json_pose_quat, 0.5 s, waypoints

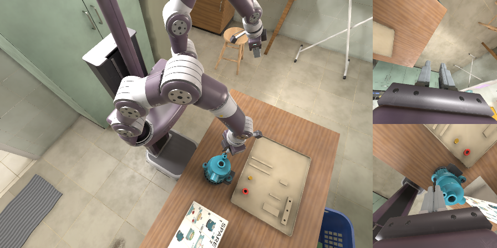R 418 -33 282, 0 0 -100, 77 -64 0, 5. L 328 430 420, 32 30 -90, -38 91 16, 24. Base. Camera 395 -318 1004, -25 37 -89, 86 51 -3
{"right": {"position": [0.418, -0.033, 0.282], "rotation": [0.000, -0.905, -0.426, -0.002], "gripper": 0.005}, "left": {"position": [0.328, 0.430, 0.420], "rotation": [0.190, -0.177, 0.958, 0.119], "gripper": 0.024}, "base": [0.000, 0.000, 0.000]}

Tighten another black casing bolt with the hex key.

{"right": {"position": [0.417, -0.032, 0.285], "rotation": [0.000, -0.517, -0.856, 0.000], "gripper": 0.000}, "base": [0.000, 0.000, 0.001]}
